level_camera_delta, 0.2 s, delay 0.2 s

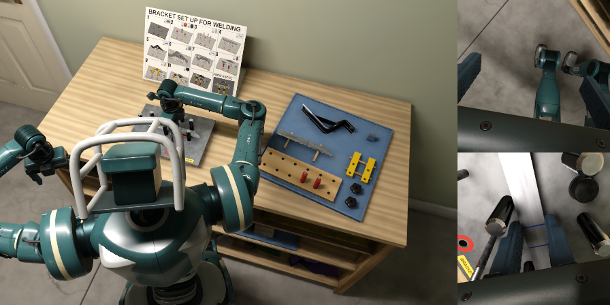R -196 1148 855, -1 100 0, 28 0 96, 25. L -531 1044 581, 0 100 0, 96 0 29, 110. Base. Camera 1200, 1 84 54, 100 -1 0

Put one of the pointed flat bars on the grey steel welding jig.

R500500500500500500515
